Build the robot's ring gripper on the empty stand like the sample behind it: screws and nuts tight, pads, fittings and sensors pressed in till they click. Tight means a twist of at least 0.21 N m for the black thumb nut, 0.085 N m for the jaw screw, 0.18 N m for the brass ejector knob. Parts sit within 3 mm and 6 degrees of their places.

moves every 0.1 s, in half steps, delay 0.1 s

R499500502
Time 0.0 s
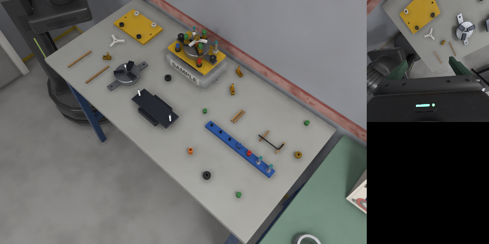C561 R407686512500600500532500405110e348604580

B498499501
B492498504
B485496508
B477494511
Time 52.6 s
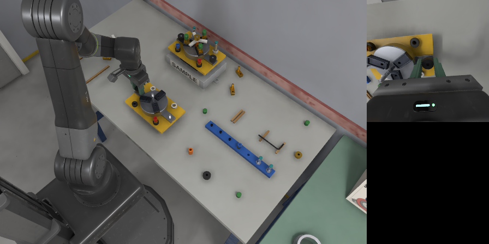C561 R452750427501600499428501570029e428615382

R501502498500546500500
R501502498500594500500
R501502498500612500500
R501502498500614500500
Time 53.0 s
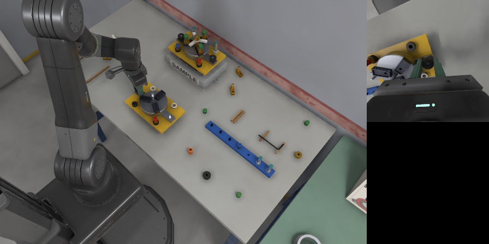C561 R452751427500600499455501589029e428615382

R501502498500614500500
R501502496500614500500
R501502496500616500500
R501502496500616500500
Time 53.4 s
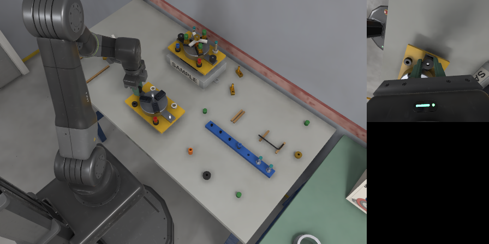C561 R452751428500600499536501593029e429615382

R501502496500614500500
R501502496500614500500
R501502496500616500500
R501502496500616500500
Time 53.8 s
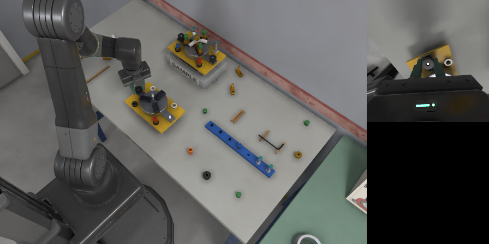C561 R452751428499600500593501536029e429615382

R501502496500614500500
R500500496500614500500
R500500496500614500500
R500500496500614500500
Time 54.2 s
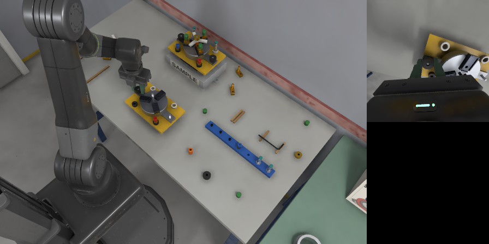C561 R453751428499600501589501454029e429615382

R500500496500616500500
R499500497500616500500
R499500497500614500500
R499500497500614500500
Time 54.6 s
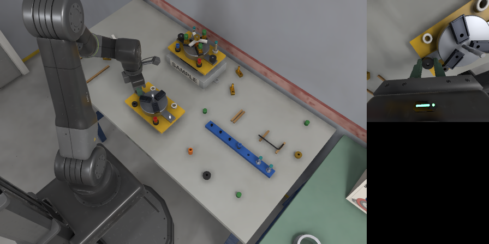C561 R453751428500600501524501403029e429615381

R499500497499614502500
R499500497499614502500
R501500498500614500500
R501500498500614500500
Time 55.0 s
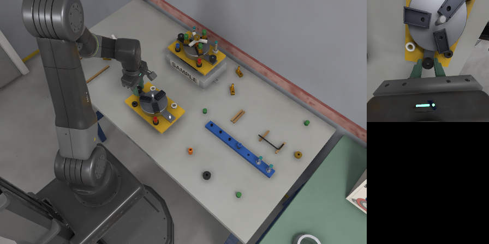C561 R453751427500600501444501417029e428615381

R501500498500614500500
R501500498500606500500
R501500498500566500500
R501500498500524500500
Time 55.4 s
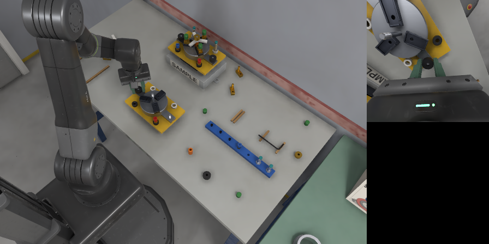C561 R452751427501600500401501485029e428615382

hold
hold
R501500498500500500510
hold
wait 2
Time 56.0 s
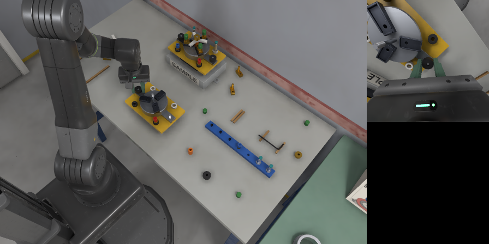C561 R452751427501600500400501496029e428615382

hold
hold
R501498498500492500500
R500498500500454500500
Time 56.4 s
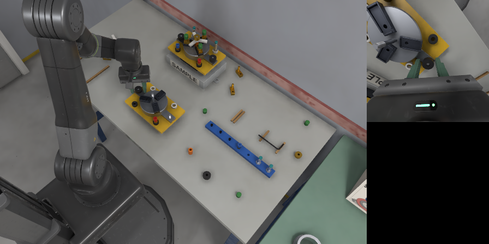C561 R453751427501600500400501495039e428615382

R500500500500412500500
R499500497500390500500
R499498497500386500500
R499498497500388500500
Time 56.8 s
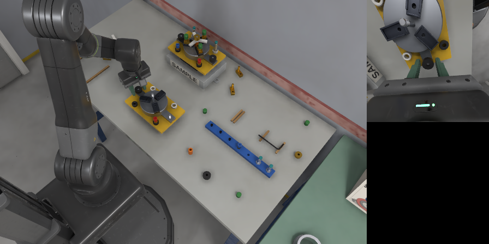C561 R453751427501600500423501436039e428615382

R501500498499388502500
R501500498499388502500
R501498498500388500500
R499498497500388500500
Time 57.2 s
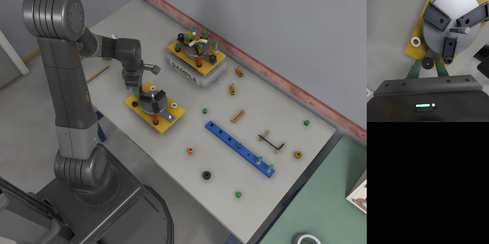C561 R453751428500600500496500400039e429615382

R499500497500386500500
R501500498500386500500
R501500498500388500500
R501498498500388500500
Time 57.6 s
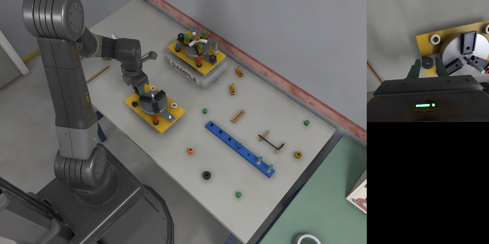C561 R452751427500600500572500430039e429615382

R501498498500388500500
R501498498500388500500
R501500498500386500500
R499500497500386500500
